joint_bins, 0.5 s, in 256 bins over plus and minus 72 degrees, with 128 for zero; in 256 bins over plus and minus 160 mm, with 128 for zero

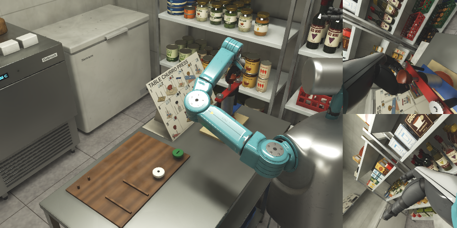R joints 93 43 -7 127 35 -106 120, 499 -316 547, 86 50 3, 50 -86 -2, 96, tips 15 -12 123, 21 106 124, 4 106 125. L joints 113 27 -69 88 85 -77 -10, 592 65 288, 30 12 -95, -40 91 -1, 41, tips 15 -19 124, 24 -75 125, 7 -75 125. Torso joints 210. Base. Camera -437 817 991, 74 -33 -59, -41 -91 0

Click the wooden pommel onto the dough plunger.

128 128 128 128 128 128 128 255 128 128 128 128 128 128 128 128 128 127 128 127 129 127 129 129 69 129 128 128 128 128 128 128 128 128 128 128 128 128
